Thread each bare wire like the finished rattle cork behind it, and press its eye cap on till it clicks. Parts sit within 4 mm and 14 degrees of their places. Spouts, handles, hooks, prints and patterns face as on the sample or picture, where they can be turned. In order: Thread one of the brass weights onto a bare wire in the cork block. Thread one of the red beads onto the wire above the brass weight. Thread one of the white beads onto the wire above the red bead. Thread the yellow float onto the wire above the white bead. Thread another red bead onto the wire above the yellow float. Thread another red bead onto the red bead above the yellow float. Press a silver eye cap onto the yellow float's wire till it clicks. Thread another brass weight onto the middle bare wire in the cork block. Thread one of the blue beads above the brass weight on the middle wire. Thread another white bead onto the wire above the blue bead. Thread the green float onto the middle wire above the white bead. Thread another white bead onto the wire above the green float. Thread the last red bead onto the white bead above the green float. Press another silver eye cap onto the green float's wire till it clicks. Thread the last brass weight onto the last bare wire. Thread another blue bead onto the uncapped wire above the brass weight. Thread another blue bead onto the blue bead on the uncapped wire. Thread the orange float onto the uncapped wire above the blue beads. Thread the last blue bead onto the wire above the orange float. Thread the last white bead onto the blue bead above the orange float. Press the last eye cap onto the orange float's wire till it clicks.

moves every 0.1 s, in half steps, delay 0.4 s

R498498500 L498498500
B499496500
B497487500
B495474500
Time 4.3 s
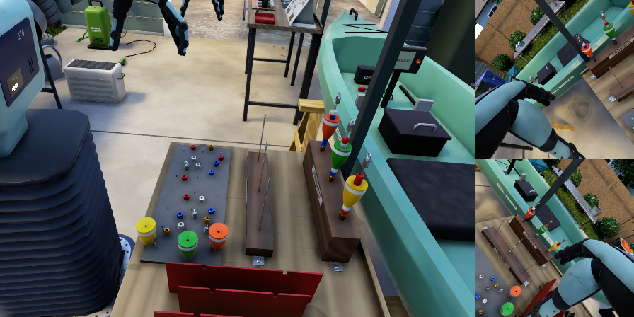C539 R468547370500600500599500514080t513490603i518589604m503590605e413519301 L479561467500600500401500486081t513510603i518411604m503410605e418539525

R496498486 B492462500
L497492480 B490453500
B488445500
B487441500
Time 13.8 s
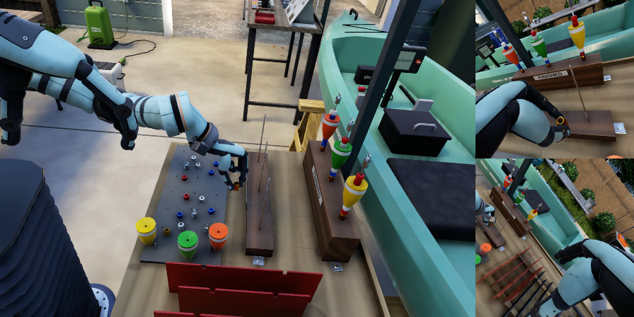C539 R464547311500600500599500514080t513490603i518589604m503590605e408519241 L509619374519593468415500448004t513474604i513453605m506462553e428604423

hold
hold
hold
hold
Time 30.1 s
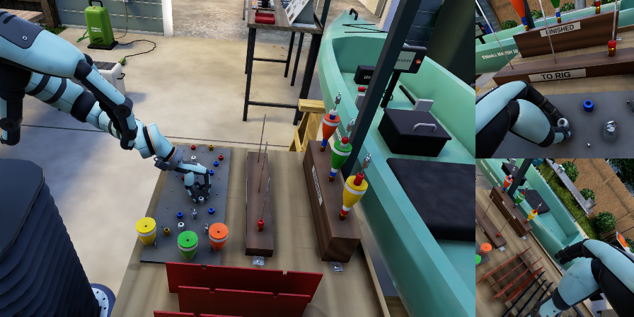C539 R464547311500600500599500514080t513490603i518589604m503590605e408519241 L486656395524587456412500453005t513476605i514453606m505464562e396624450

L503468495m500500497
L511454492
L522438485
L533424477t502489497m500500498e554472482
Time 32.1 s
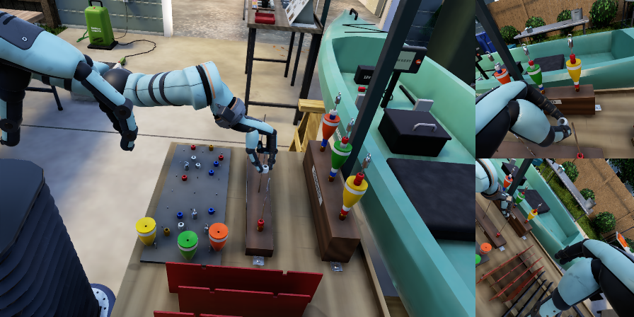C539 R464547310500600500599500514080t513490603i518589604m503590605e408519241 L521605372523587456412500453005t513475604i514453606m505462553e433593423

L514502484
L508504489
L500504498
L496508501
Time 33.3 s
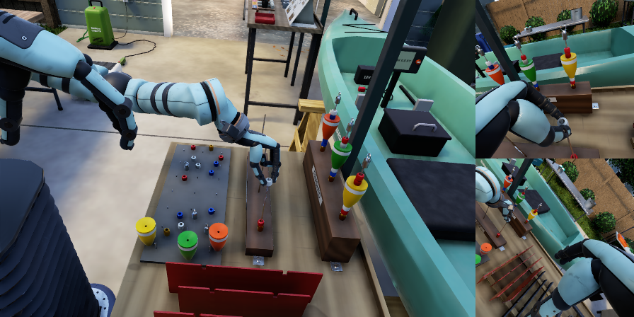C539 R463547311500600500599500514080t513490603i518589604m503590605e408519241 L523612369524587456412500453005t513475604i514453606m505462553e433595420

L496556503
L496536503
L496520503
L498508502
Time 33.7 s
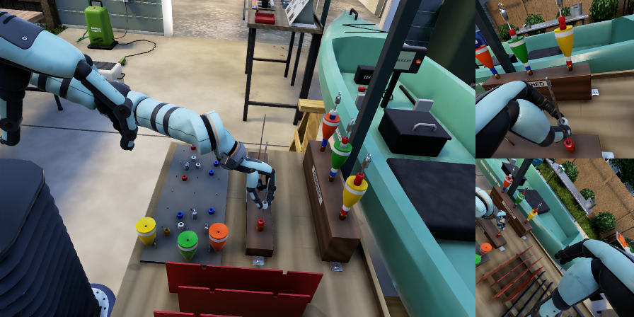C539 R464547311500600500599500514080t513490603i518589604m503590605e408519241 L523631369524587456412500453005t513475604i514453606m505462553e430601419

Lt500489497
hold
hold
hold
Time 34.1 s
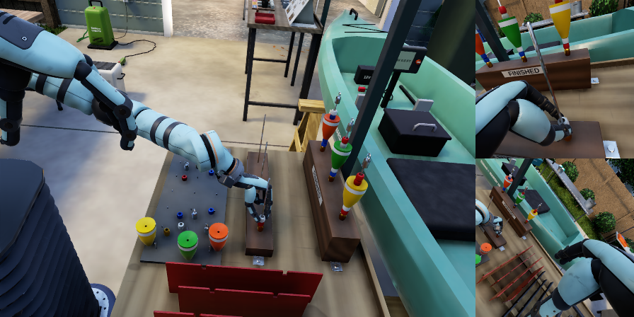C539 R464547310500600500599500514080t513490603i518589604m503590605e408519241 L523641369523587456412500453004t515474605i514453606m505462552e428604418

hold
L496494503
hold
hold
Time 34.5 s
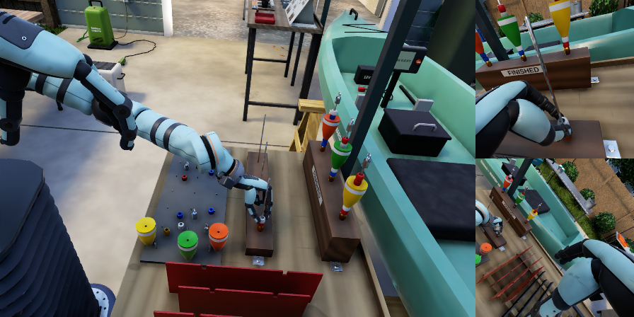C539 R464547311500600500599500514080t513490603i518589604m503590605e408519241 L523642369524587456412500453004t515474605i514453606m505462552e428604418

hold
L496496503t500494498i501506498
Lt501500500i500501500
L496496503t500501500i500499500
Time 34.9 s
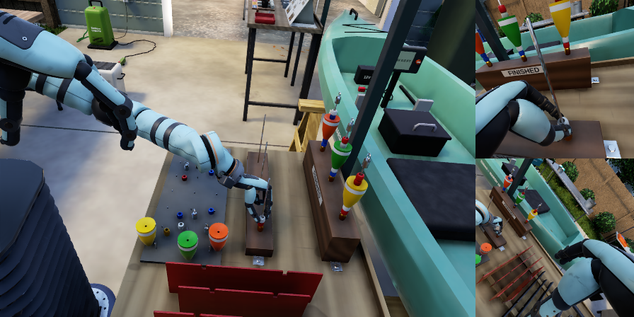C539 R464547311500600500599500514080t513490603i518589604m503590605e408519241 L523641369524587456412500453004t515474605i514453606m505462552e428604418

L496496503t500501500i500498500
L497494505t500502500i500498500
L495494505t500503500i500497500
L489492508t499508500i499490500m500501504
L479488507t499512500i499485500m500501503
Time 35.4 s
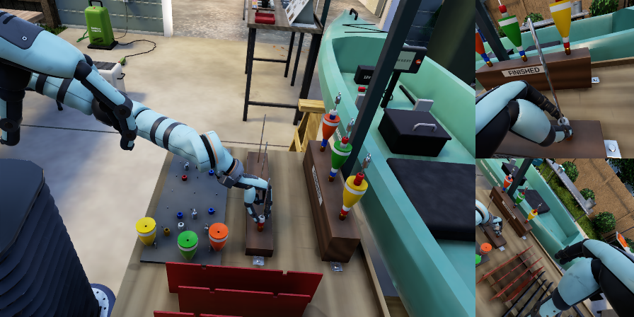C539 R464547311500600500599500514080t513490603i518589604m503590605e408519241 L523641370524587456412500453007t515476605i514451606m505462552e428604418

L462486503t498516500i499482500m500501506
L448486501t499517500i500482499m500500505e478526531
L424484495t499514499i500485499m500500505e471534534
L408484491t500508499m500500504
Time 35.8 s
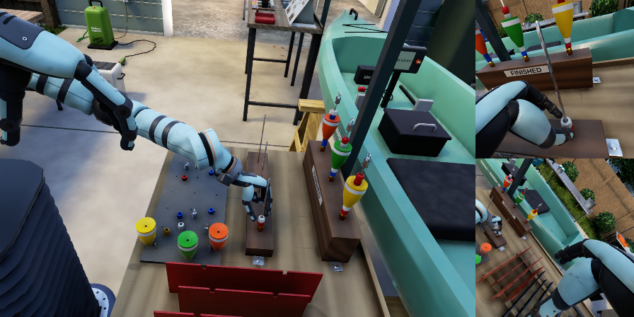C539 R464547310500600500599500514080t513490603i518589604m503590605e408519241 L522640371524587456412500453015t514481605i514445606m505463554e428605420

L399484488t500502500
L397484488
L395486489e453542511
L396488491e453538509
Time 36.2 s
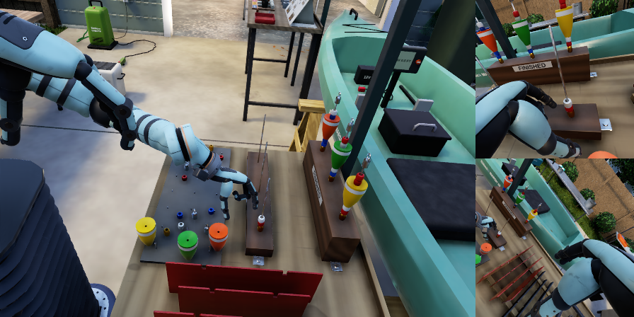C539 R464547311500600500599500514080t513490603i518589604m503590605e408520241 L511638370524587456412500453041t513498605i513425606m505464560e422611427

L396488493e450540501
L396488493e447540493
L400492492e446536491
L410496495e448532491
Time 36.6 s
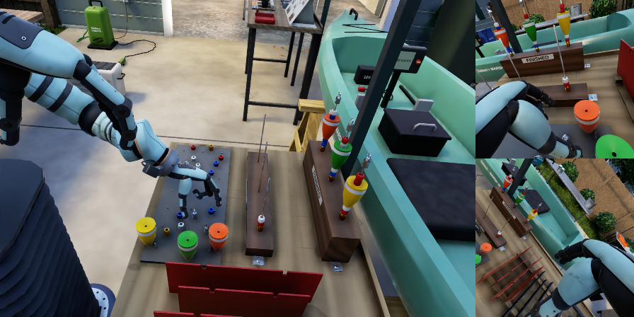C539 R463547311500600500599500514080t513490603i518589604m503590605e408520241 L489635368524586456412501453045t513500605i513421605m505464562e411622431

L431502496e459524494
L453506497e471514496
L475506497
hold
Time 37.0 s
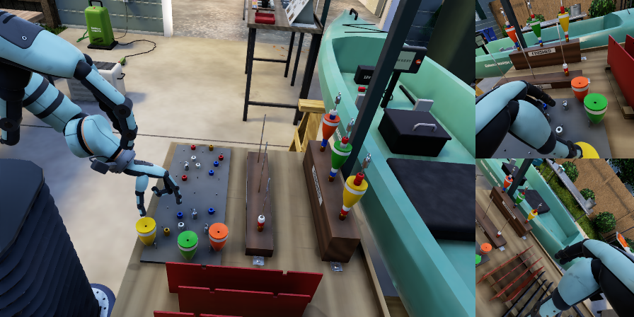C539 R463547311500600500599500514080t513490603i518589604m503590605e408519241 L464633366524586456412501453045t513500605i513421605m505464562e399631430

hold
hold
L505514489t500499500i500503500
L511530478t500497500i500506500
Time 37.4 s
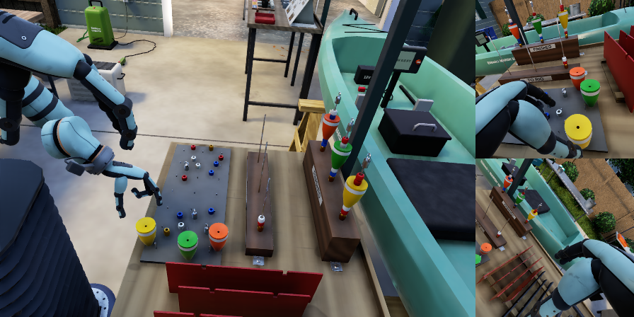C539 R463547311500600500599500514080t513490603i518589604m503590605e408519242 L456634365524586456412500453045t513500605i513421605m505464562e392634430

L511532478
L506528485t500497500i500506500
L503520493t500497500i500505500
L500510498i500506500e505496507
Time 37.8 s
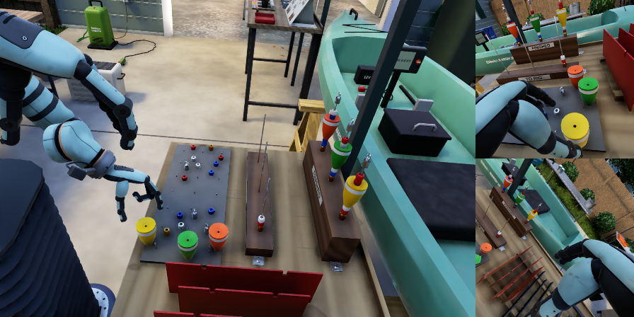C539 R463547311500600500599500514080t513490603i518589604m503590605e408519242 L457637364524587456412500453044t513500605i513423605m505464562e392634430

L498502500t500497500i500505500
Lt500497500i500505500
L498498502i500505500
Lt500497500i500505500
